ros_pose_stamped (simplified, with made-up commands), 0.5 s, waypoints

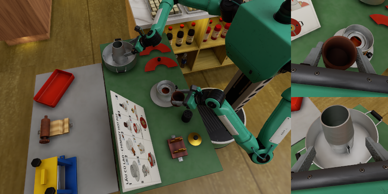R 606 -468 143, 62 -52 -59, -64 -77 0, 110. L 508 -5 158, 46 -65 -61, -82 -57 0, 68. Base. Camera 842 344 970, -19 -45 -87, -91 42 -2
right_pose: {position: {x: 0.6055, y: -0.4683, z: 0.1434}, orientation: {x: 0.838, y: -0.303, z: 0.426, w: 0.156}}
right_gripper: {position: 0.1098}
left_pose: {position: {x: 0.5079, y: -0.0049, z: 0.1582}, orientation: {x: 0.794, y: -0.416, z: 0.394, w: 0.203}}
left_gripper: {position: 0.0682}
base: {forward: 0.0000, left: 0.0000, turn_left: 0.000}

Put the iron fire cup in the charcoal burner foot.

right_pose: {position: {x: 0.6054, y: -0.4684, z: 0.1434}, orientation: {x: 0.838, y: -0.303, z: 0.426, w: 0.156}}
right_gripper: {position: 0.1100}
left_pose: {position: {x: 0.5059, y: -0.1130, z: 0.1438}, orientation: {x: 0.742, y: -0.502, z: 0.369, w: 0.248}}
left_gripper: {position: 0.0582}
base: {forward: 0.0002, left: -0.0002, turn_left: 0.000}
